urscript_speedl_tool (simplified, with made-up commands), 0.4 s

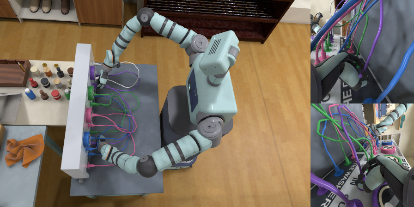R -196 1217 682, -58 82 -3, 4 0 -100, 0, tips 16 31 90, 16 48 91, 6 37 59. L -182 1333 358, -57 82 -3, 5 0 -100, 0, tips 16 -28 90, 18 -46 92, 5 -37 58. Base. Camera 1382, 11 90 43, 99 -12 0

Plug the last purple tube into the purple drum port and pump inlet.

right: speedl(in_tool([-0.015, -0.001, 0.014, 0.00, -0.01, 0.00]), a=5)
right: rq_move(255)
right: set_thumb([0.000, 0.000, 0.000])
right: set_index([0.000, 0.000, 0.000])
right: set_middle([0.000, 0.000, -0.004])
left: speedl(in_tool([-0.015, 0.002, 0.014, 0.00, -0.01, 0.00]), a=5)
left: rq_move(253)
left: set_thumb([0.000, 0.000, 0.000])
left: set_index([0.000, 0.000, 0.000])
left: set_middle([0.001, 0.000, -0.004])
set_base([-0.001, 0.000, 0.000])
